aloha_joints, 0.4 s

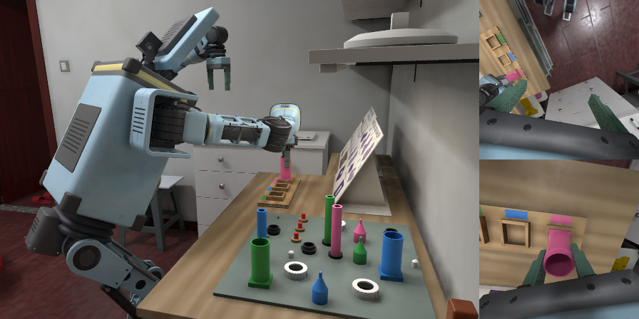R joints 108 16 -71 63 72 -97 78, 635 -124 93, 1 0 -100, 56 83 1, 41. L joints 145 24 -76 84 112 -115 68, 484 120 403, 0 0 -100, 0 100 0, 110. Torso joints 360. Base. Camera -384 -1179 476, 58 78 -24, 80 -60 -3
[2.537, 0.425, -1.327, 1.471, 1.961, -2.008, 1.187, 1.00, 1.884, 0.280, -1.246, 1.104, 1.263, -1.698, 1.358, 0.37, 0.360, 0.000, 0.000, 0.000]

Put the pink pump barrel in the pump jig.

[2.536, 0.424, -1.328, 1.469, 1.960, -2.008, 1.186, 1.00, 1.869, 0.279, -1.247, 1.096, 1.256, -1.683, 1.351, 0.28, 0.360, 0.000, 0.000, 0.000]
